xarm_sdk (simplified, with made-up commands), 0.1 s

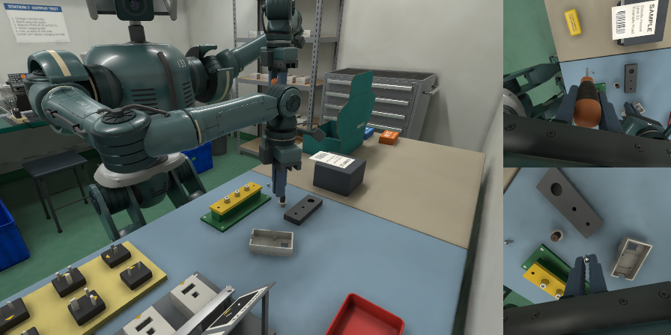R 457 54 86, 0 -1 -100, 87 -49 0, 8. L 326 219 265, 0 -1 -100, 94 -34 0, 29. Base. Camera 775 -405 413, -59 68 -43, 76 65 -1
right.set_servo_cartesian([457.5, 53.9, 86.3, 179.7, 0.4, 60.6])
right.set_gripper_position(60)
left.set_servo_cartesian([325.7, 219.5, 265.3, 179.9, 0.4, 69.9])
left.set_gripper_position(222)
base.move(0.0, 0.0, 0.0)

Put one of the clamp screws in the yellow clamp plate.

right.set_servo_cartesian([420.4, 19.6, 87.2, 180.0, 0.7, 60.6])
right.set_gripper_position(0)
left.set_servo_cartesian([325.6, 219.2, 265.7, 179.9, 0.4, 69.9])
left.set_gripper_position(0)
base.move(-0.2, -0.1, 0.0)
